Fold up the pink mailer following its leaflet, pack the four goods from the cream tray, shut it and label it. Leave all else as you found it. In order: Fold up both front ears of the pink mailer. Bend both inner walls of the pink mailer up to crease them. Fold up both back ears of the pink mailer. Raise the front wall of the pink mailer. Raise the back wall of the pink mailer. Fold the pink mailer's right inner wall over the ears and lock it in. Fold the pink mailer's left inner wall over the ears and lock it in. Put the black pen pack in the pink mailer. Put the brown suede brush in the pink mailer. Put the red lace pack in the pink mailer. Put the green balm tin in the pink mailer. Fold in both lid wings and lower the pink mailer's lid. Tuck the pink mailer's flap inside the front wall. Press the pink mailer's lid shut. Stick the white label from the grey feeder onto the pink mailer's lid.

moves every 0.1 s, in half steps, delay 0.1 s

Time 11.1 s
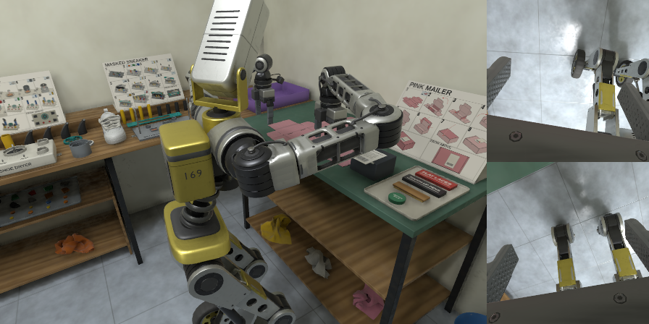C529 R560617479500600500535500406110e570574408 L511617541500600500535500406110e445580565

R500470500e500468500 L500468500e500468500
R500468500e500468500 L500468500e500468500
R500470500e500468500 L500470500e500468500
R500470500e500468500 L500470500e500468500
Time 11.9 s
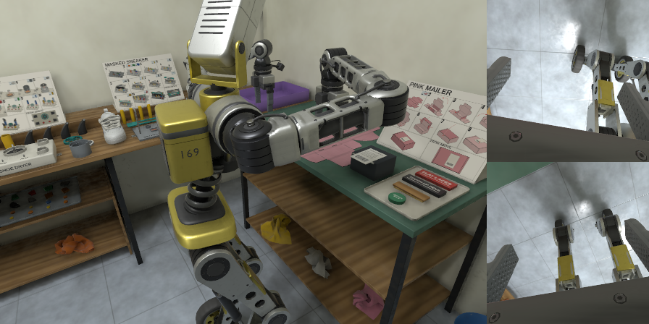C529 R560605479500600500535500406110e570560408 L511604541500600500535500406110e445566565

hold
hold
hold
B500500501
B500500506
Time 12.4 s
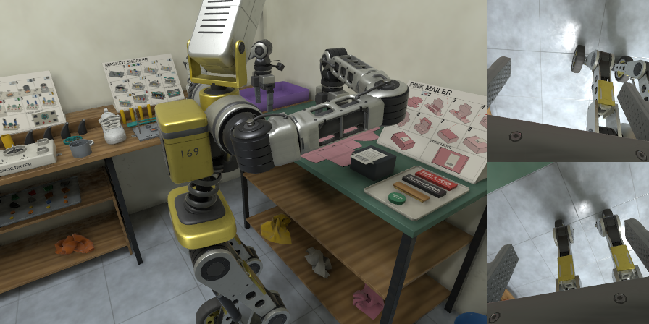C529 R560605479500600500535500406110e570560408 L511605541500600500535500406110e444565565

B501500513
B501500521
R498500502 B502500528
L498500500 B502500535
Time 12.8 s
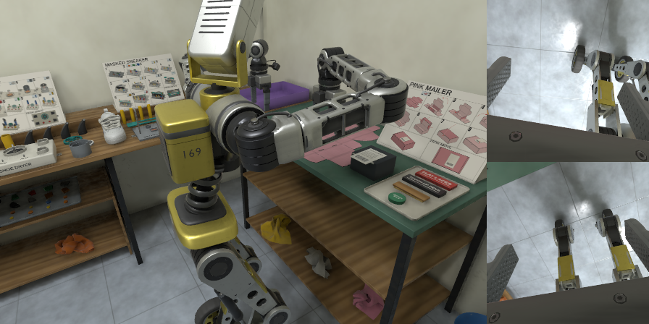C529 R558605483500600500539500408110e571560412 L506605543500600500539500408110e440565564

B503500541
B503500548
B503500554
L498500500 B503500559
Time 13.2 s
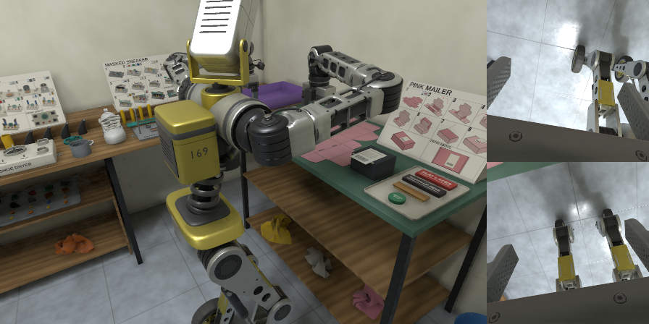C529 R552605496500600500551500414110e575560425 L492605548500600500551500414110e425566560

B504500563
B504501568
R500500502 B504501572
B504500575
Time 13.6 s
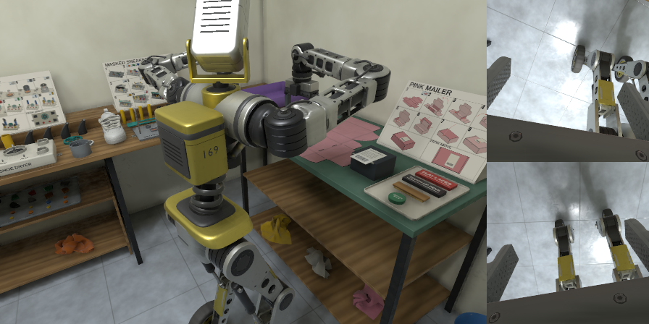C529 R540605512500600500567500426110e576560447 L471605551500600500567500426110e403566550

B505500578
B505500580
B505500582
L498500500 B505501582
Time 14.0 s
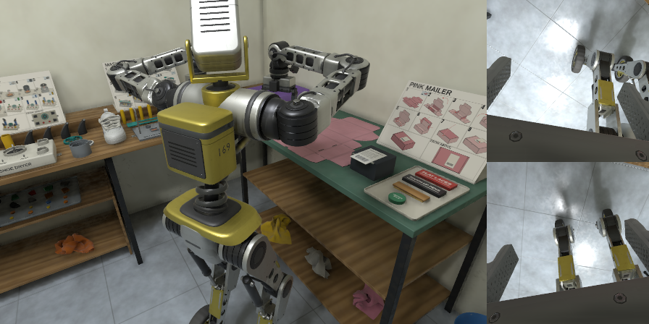C529 R522605528500600500583500444110e572560473 L445605549500600500583500444110e380566532

B505501582
B505500582
B505500581
B504500578
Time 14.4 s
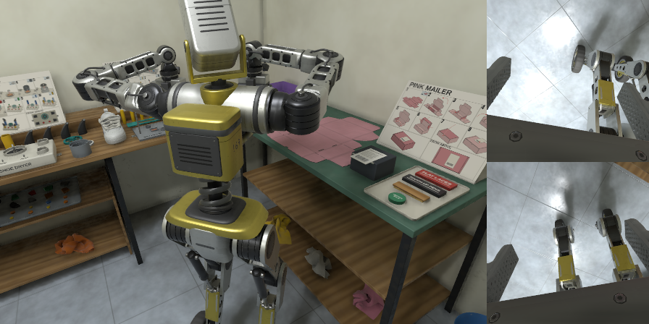C529 R499605540500600500594500467110e562560499 L419605541500600500594500467110e360566508

B504500575
B504500573
B505501569
B504501564
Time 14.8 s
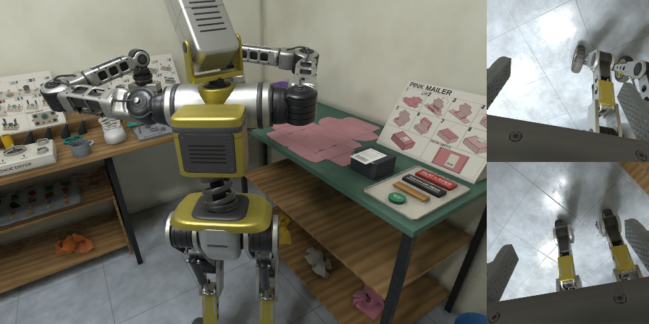C529 R476605544500600500599500490110e546560520 L398605527500600500599500490110e349566481

B504500559
B503500555
R502500500 B503500549
L500500502 B502500542
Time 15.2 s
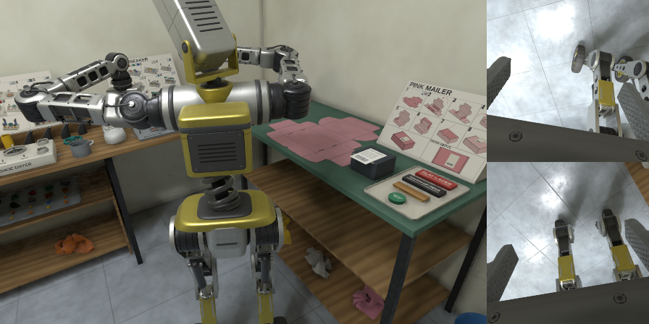C529 R458605545500600500600500508110e530560534 L384605514500600500600500508110e344566459

B502500535
R502500500 B502500529
B501500522
B501500515
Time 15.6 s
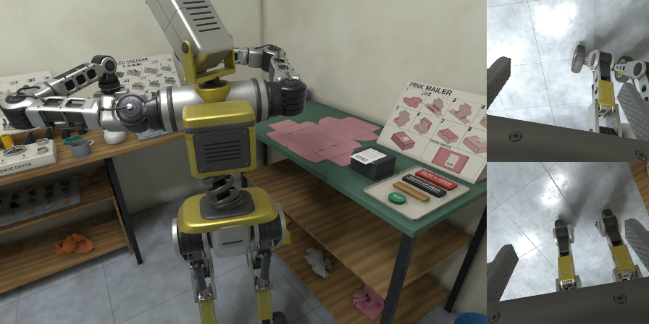C529 R448605543500600500598500518110e520560541 L378605505500600500598500518110e343566445

R502500500 L502500502 B501500507
L502500502 B504500502
B513500500
B527500500
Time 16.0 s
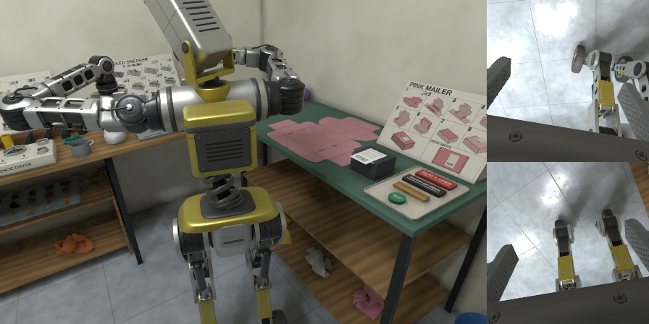C529 R446605544500600500598500520110e518560543 L377604505500600500598500520110e343565443

B540500500
B550500500
B557500500
B561500500
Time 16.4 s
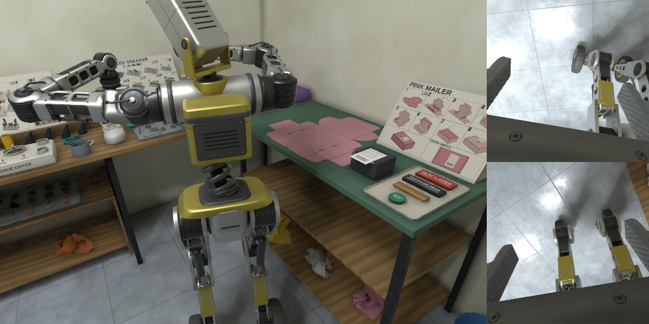C529 R442605562500600500598500520110e514560559 L373605523500600500598500520110e340565458

B561500500
B558500500
B552500499
B543500499
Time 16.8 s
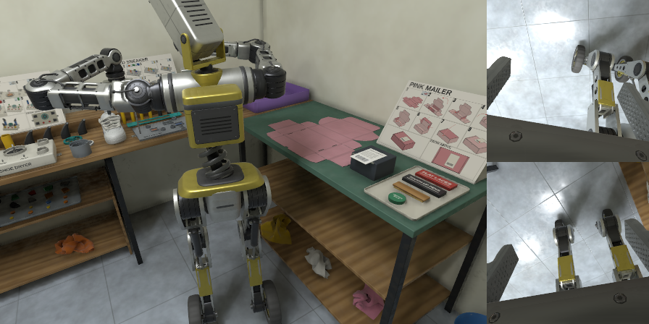C529 R437605589500600500598500520110e509560585 L368605549500600500598500520110e334565485

B532500500
B520500500
hold
B501500495
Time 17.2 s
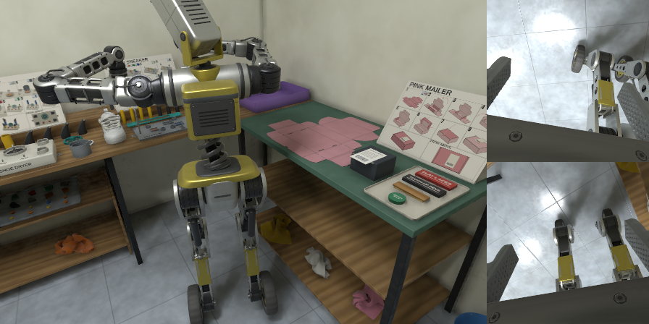C529 R434605601500600500598500520110e506560600 L365605562500600500598500520110e331565500

B500500487
B501500478
L501500504 B502500469
R502500502 B504500461
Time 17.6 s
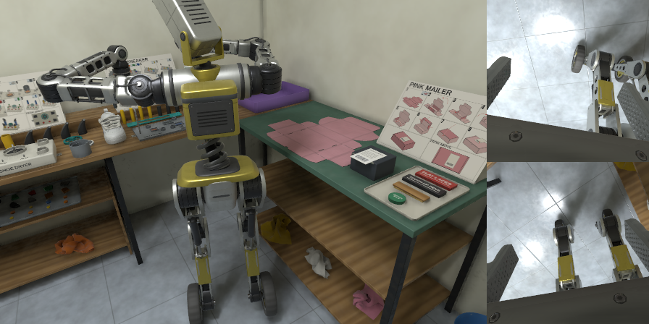C529 R439605602500600500599500515110e510560598 L368605567500600500599500515110e331565505

B504500454
B504500447
B505500440
B505500435
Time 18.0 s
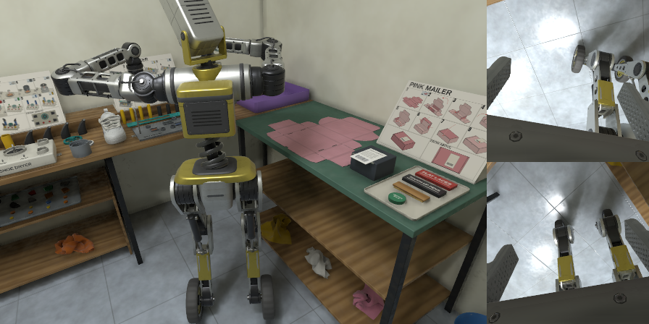C529 R454605606500600500600500500110e522560592 L379605582500600500600500500110e332565525

B505499430
L502500502 B505499426
B506500423
R502500500 B506500421
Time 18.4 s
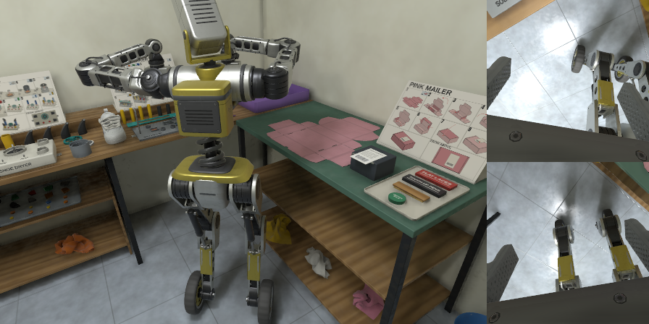C529 R477605608500600500598500478110e540560580 L398605601500600500598500478110e340565554

B506500419
B506499419
B506499420
B505500422
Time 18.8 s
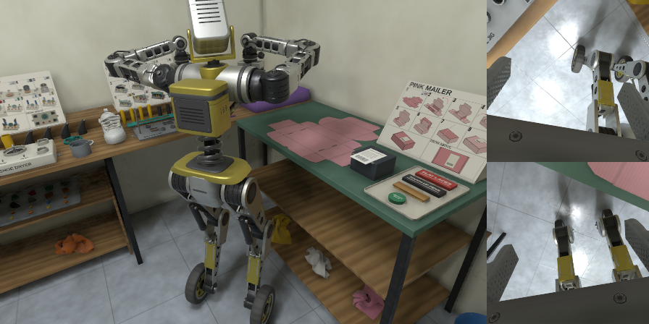C529 R502605604500600500589500454110e556560561 L424605616500600500589500454110e356565586

B505500425
B505500429
B505499433
B505499438
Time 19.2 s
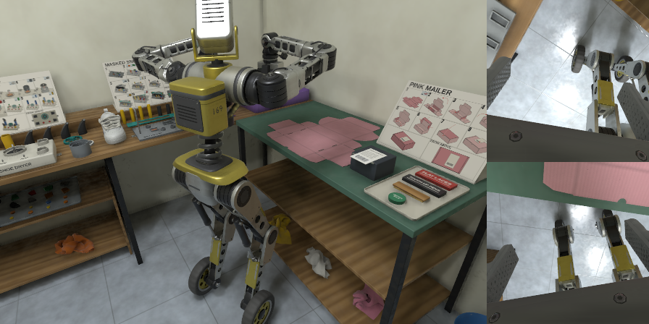C529 R524605594500600500576500436110e567560540 L450605624500600500576500435110e378565610

B504500444
R498500500 L498500500 B503500451
B503500459
B503500467
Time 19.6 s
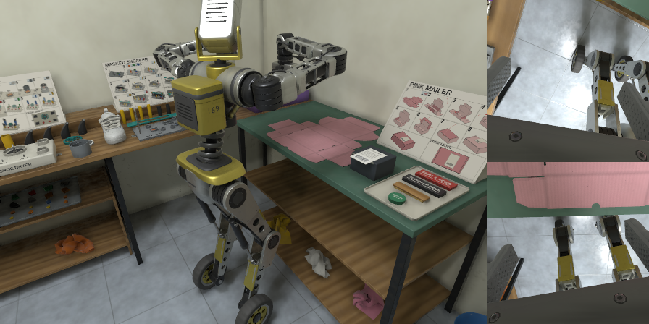C529 R537605585500600500565500424110e571560523 L470605626500600500565500424110e397565625

R500500502 B502500475
L498500500 B501500483
R498498500 L496500499 B500500492
hold
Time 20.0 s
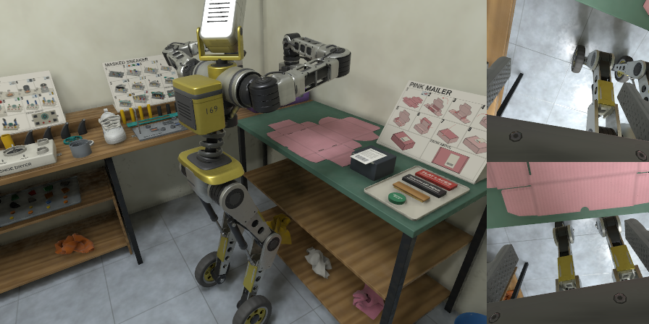C529 R543605580500600500559500419110e572560515 L478605626500600500559500419110e407565631

hold
hold
hold
R487502505507528527500 L510514498
R474500511513556555487 L520526496500502500493
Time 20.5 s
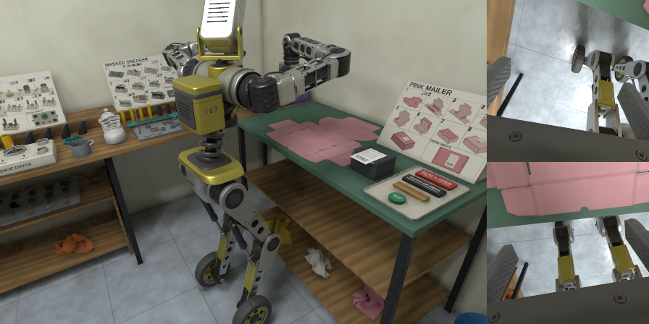C529 R542605580500600500559500420110e572560515 L478605626500600500559500419110e407565631

R475492517513570567500 L526530495
R480478522509572568488 L526530495500502500494
R489464527505572568500 L524532495
R500456531501572571487 L524532495500502500493
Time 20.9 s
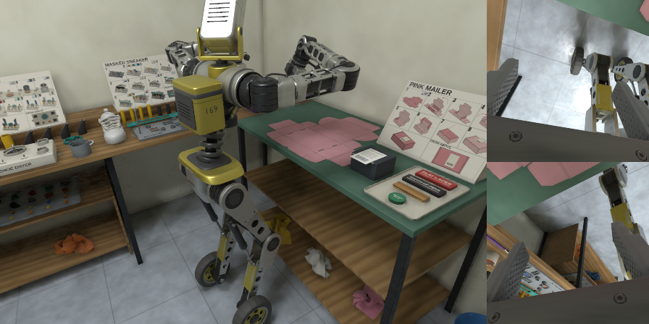C529 R537603584460590519508524403084e578571506 L482611625500600500558500419097e411563633

R514448532500574573500 L524530495
R527442534496574574487 L524530495500502498493
R541440531494570576500 L524530495500502498500e524504510
R555440530493568579487 L524530495500502500493e527506511
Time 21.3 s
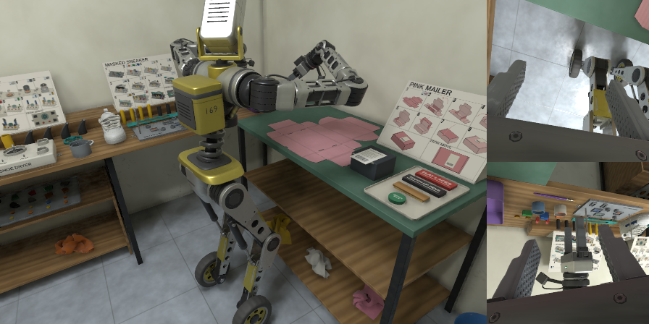C529 R540591591437560549445509417058e581580495 L488618624500600500557500418083e416560635

R570442527492568583500e506522448 L526530495500502500500e529502511
R581446521492566583487 L524530495500502500493
R592456515490564585500 L523530493500502500500
R602464509490562587487 L524530495500502498493
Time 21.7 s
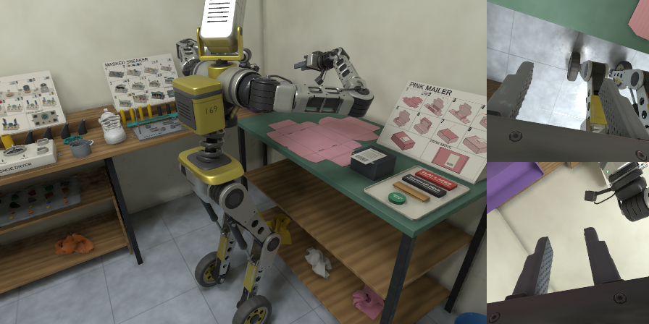C529 R555578597444525579420460455033e582585484 L493625623499600500556500417069e423561637

R608478501491558589500 L524530495500502498500
R609490493491556589488 L524530495500502500493
R607506485491556589500 L524532495
R606518478491554591494 L524532495500502500493
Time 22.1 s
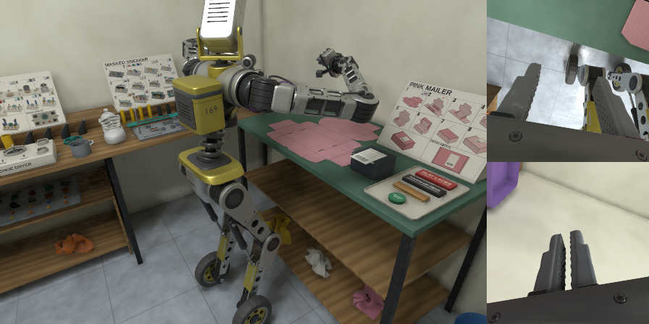C529 R578573597475504597453412492005e583585473 L498631622500600500555500416055e430561639

R598536471493552591500 L524530495
R591550464493554591500 L524530495502502498493
R581566456493554591500 L524530495500502498500
R570580450491554589500 L524530495500502500493e537500501
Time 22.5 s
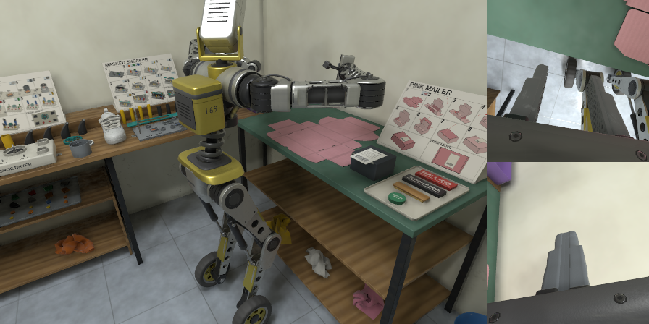C529 R599581591513506599521402503000e583569465 L504638621500600500553500415041e437562640

R553596445488552588500 L524530495
R533604441488552586500 L524528495500502500493
R510610437485552582500e495468505 L524530495
R493614432483554581500e498488500 L524530495500502498493
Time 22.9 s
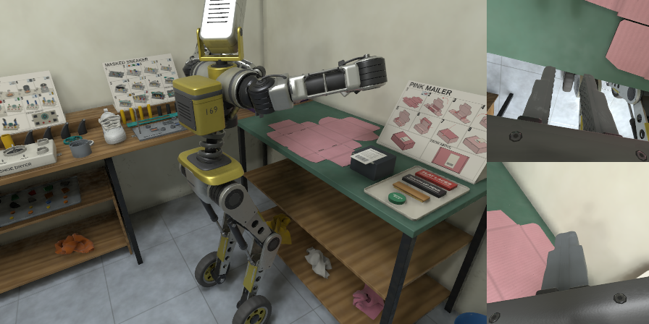C529 R611600579539532586576436489000e581557464 L509645620500600500552500415027e445562640

R473616426481554579500e502516489 L524532495
R456614419476554576500e504538481 L524532495500502500493
R436606413471554571500e503530485 L524530495
R426594414470550565500e501514496 L522528496500502500500
